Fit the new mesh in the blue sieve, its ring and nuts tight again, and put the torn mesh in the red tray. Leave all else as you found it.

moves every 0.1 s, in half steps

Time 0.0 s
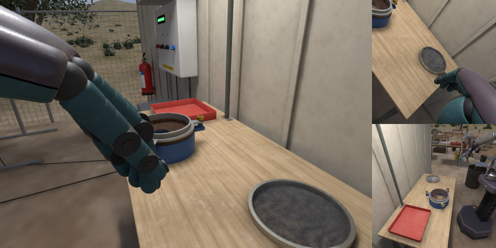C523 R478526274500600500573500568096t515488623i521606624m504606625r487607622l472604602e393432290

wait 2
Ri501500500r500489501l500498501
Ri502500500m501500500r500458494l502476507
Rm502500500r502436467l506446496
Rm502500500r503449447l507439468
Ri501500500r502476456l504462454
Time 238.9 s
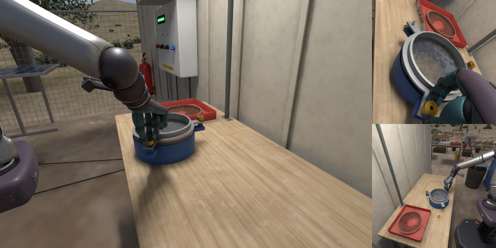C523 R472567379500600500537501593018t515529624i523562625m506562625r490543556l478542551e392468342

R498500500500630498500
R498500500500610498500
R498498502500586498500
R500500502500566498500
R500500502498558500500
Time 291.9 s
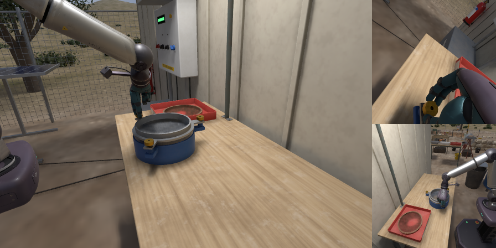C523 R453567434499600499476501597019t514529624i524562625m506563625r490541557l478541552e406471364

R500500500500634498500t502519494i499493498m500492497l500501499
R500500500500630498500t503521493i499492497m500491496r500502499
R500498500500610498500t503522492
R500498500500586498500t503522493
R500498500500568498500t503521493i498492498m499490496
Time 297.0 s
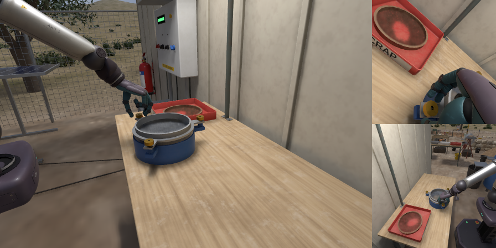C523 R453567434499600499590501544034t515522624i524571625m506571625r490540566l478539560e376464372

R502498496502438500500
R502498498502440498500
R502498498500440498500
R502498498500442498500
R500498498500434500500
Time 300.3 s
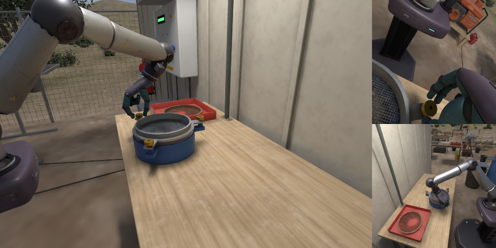C523 R453568434500600499403500476027t515526624i524568625m506568625r490540566l478539560e432491375

Rt500505500i500495500m500495500
Rt499500500i500495500m500495500
Rt500499500i500495500m500495500
Rt500502500i499499500m500499500
Rt501512497i499496498m500497498r500500499l500500499
Rt502520494i498492497m500494497r500500497l501500497
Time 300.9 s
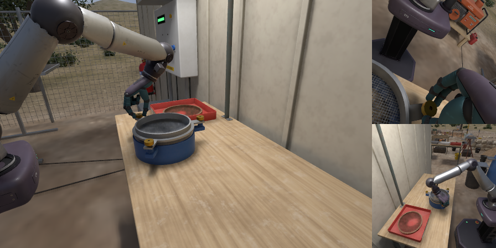C523 R453567434501600499403500476021t515527625i524564626m506563625r490540566l478539560e432491375

Rt502524492i498489496m500491496
R498498498502522500500t502522493r500500497
R498498498502554500500i498488497m500491496r500500497l501500498
R498498498502590500500l500500498
R498498498500614500500r500500497l500500498
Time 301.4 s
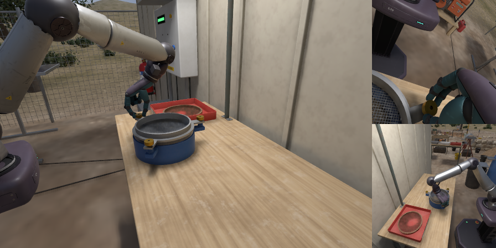C523 R453568434501600500400501500018t515529624i524563626m507562625r491540562l479539556e430489371

R498498498500628500500i498489496r500500497l500500498
R498498498500634500500
R498498500502636500500r499501497l500501498
R498498500502636500500
R496498500502636500500
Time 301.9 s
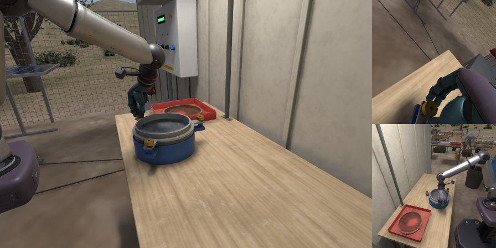C523 R453568434500600499441501581018t514529624i524562625m507562625r490540558l479540553e416477360

R496498500500634500500t504522493i499490497r500501499l500501498
R496498500500634498500
R496498500500634498500
R496498500502620498500t506522492i498491497m499491496r500502499
R496498500502598498500
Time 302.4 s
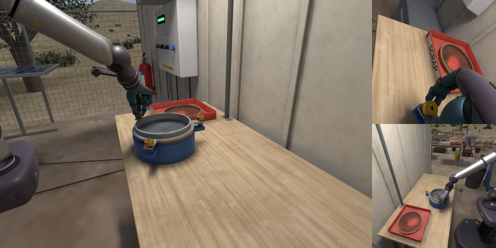C523 R453568434499600499532501595018t513529624i525562625m506562625r490542556l478541551e391466362

R496498500500578498500
R496498500500566498500
R496498502500560498500
R496498502500558498500t506521493
R496498502500556500500
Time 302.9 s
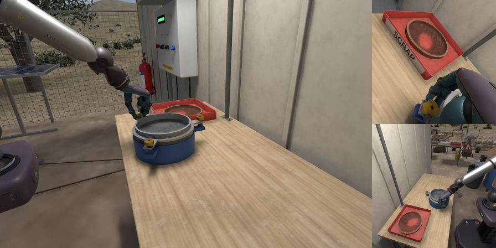C523 R453568434500600500574500567017t514530624i525562625m506562625r490543556l478541551e380464368

R496498502498556500500
R496498502498556500500
R496498502498560498500
R498498502498572498500t507521493i497489496m500490496
R498498502498582498500
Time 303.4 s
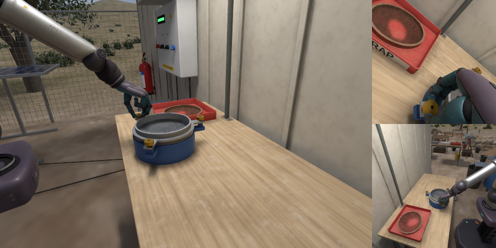C523 R453568434499600500595501531017t514531624i524563625m506563625r490543556l478541551e377464373

R498498502498598498500
R498498502498612498500
R498496502498624498500
R500496502498632498500
R500496502498634498500
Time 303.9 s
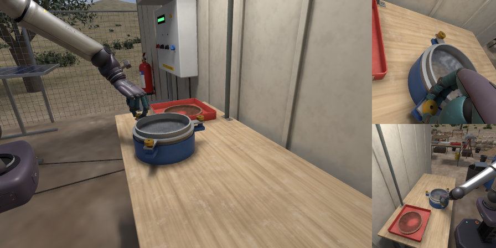C523 R453568434500600501588501453018t516530624i523563625m506562625r490543556l478541551e380467387

R500498502498636500500
R498496502498634500500
R500496502498634500500
R500496502498630500500t503521493
R500496500500622500500
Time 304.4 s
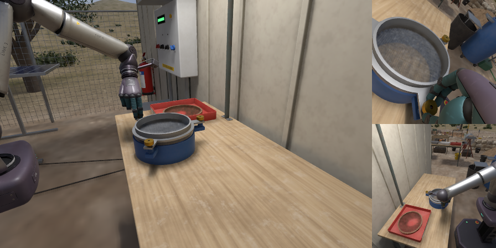C523 R453568434501600500512500401018t516530624i523564625m506562625r490543556l478541551e389478407

R500496500500596502500
R500496500500558502500
hold
hold
hold
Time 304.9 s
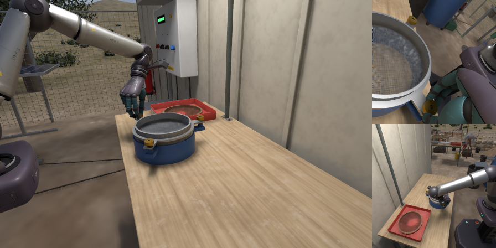C523 R453568434500600500469500405018t516530624i524564625m506562625r490543556l478541551e395483412

hold
R500496498500498500500t501510497i499493498m500495498
Rt500499500i500499500m500499500
R500496498500496500500t500498500i500502500m500502500
R500498498500490500500t500496500i500504500m500504500
R500498498500460500500t500493500i500507500m500508500r500499502l500499501
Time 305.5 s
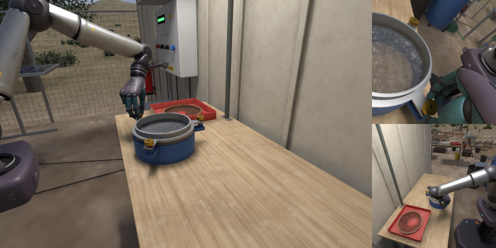C523 R453568434500600500473500404025t516527624i524567626m506566625r490543556l478541551e394483412

R498498498500424500500t499494500i500507499m500508499r500497503l500498505
R498496496500390500500i500503500m501505500r500498506
R498494498500370500500r500499504
R498494498500360500500m500499500
R498494498500356500500m500499500r500500502l501500502
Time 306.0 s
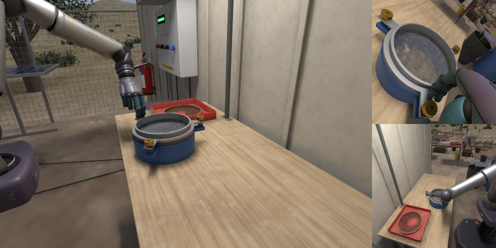C523 R453567434500600500551500414035t515522624i524572626m506572625r490540561l478539556e385474402

R498496498500354500500
R498496498500354500500r500500502
R498498498500354500500r500500502l500500502
R498498498502358500500r500500502
R498498498502380498500r500500502l500500502
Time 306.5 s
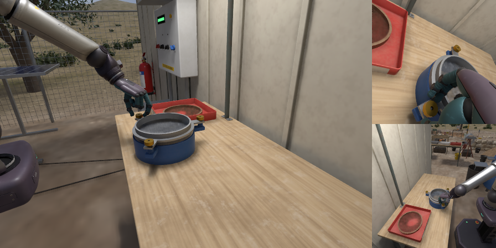C523 R453567434499600499600501500035t515522624i524572626m506571625r490540565l478539559e377465380

R498498496502404498500
R498498498502422498500
R500498496502430500500e510498462
R500498496502436500500
R502498496500440500500
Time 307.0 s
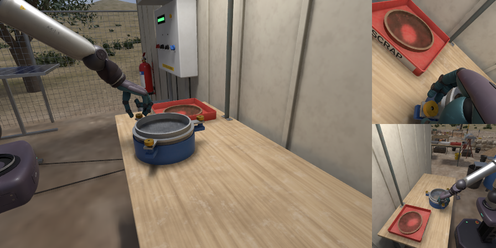C523 R453567434499600500585501553035t515522624i524572626m506571625r490540566l479539560e377464370

R502498498500442498500
R502498498500442498500
R500498498502444500500
R500498498502436500500
R500498500502424500500
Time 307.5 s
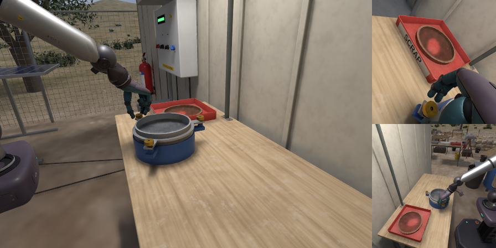C523 R453567434500600499556501583035t515522624i524572626m506571625r490540566l479539560e383464366

R500498500502412500500e572514470
R500498500502398500500
R500496498502380500500
R500498498502366500500
R500500496502358500500
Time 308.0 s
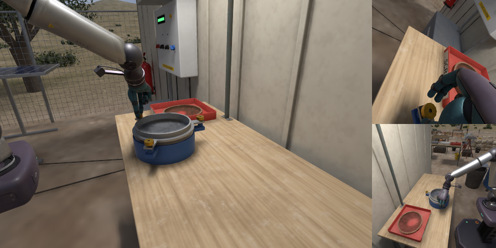C523 R453566435500600500489500599035t515522624i524572626m506571625r490540566l479539560e401469360

R500502496500356500500
R500504496500354500500
R500504496498354500500
R500504496498354500500
R500504498498360500500
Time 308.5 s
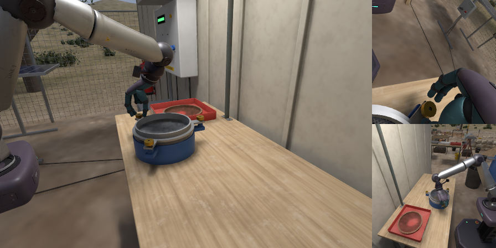C523 R453567434500600501405500532035t515522624i524572626m506571625r490540566l479539560e425484365

R498504500498370500500
R498504500498398500500
R498502500496438500500
hold
hold
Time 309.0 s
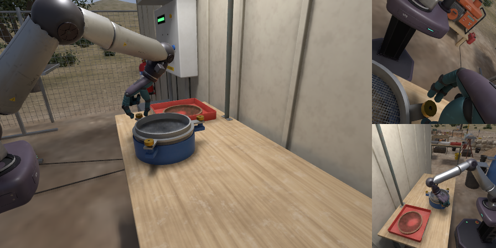C523 R453567434500600500403500477035t515522624i524572626m506571625r490540566l479539560e432492374

hold
hold
Rt500504500i500494500m500495500
hold
Rt500504500i500494500m500495500
Rt500504500i500494500m500495500
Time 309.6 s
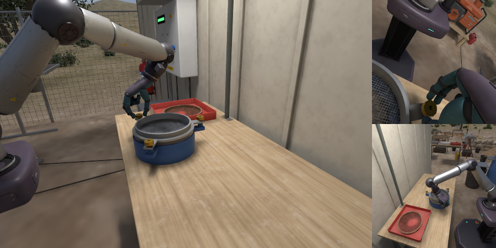C523 R453568434500600499403500477026t515526624i524566626m506567625r490540566l479539560e432492375

Ri500494500m500495500
Rt500504500i500496500m500495500
Rt500499500i500499499m500495500
Rm500495500
Rt500505499i499494499m500498499
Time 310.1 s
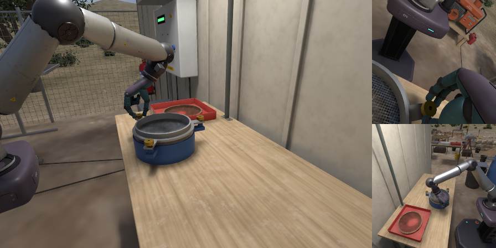C523 R453568434500600499403500477021t515526624i524564626m506561626r490540566l479539560e432492375

Rt501514497i498490498m499495497r500500498l500500498
Rt501520494i498487496m499492495r500500497l501500497
Rt502522493i498486495m499490495
R500498498502518500500m500491496r500500497l501501497
R500498498502552498500r500500497
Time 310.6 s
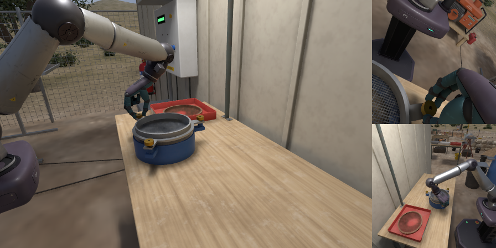C523 R453568434500600500402500478017t515529624i525562626m506559624r490540562l479539556e432492375

R500498496500590498500l500500498
R500498496500618500500r500500497l500500498
R498498498500632500500
R498498498502638500500t505521493r500501497l500501498
R498498498500642500500
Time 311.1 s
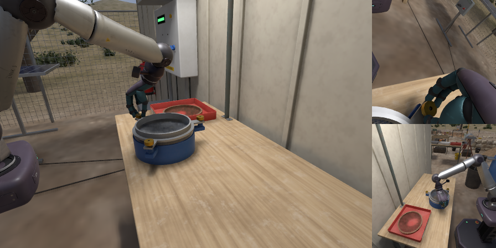C523 R453568434500600499415501553017t513528624i525561626m506560625r491540558l479540553e424482363

R498498498502642500500
R498498498500642500500t506522493r499501499l500501498
R496498498502642500500
R496498498500636500500
R496498496500626498500t507522493i497487496r500501499
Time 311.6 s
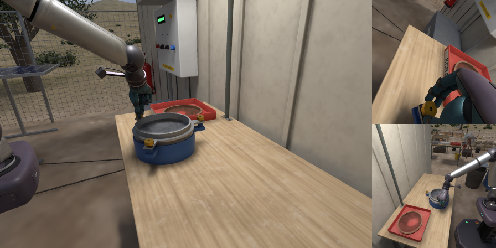C523 R454568434500600499499501600017t513528624i525561625m506560625r490542557l478542551e400469360

R494500498500616498500
R494500498500596498500
R494500498502578498500
R494500500500564500500
R494500500500558500500t508522493i497486495m499492497
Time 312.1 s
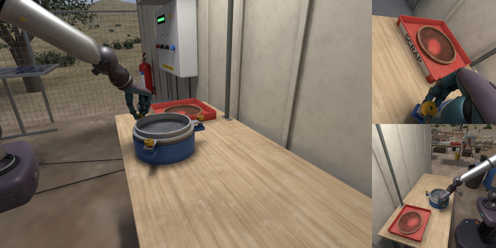C523 R454568434500600500562500578017t513529624i525561626m506560625r490543556l478542551e383464366

R492500500500556500500
R492498500500556500500
R494498502500558500500
R494500502500558500500
R494500502500558498500
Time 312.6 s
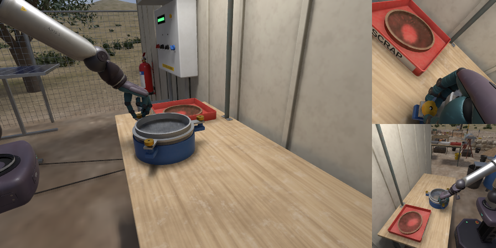C523 R454568434499600500588501547017t514529624i525562626m505560625r490543556l478542551e377464371

R494498502498560498500
R496498502498578498500t508521493i497484494
R496498502498598500500
R496498502500618498500
R496498504500630498500
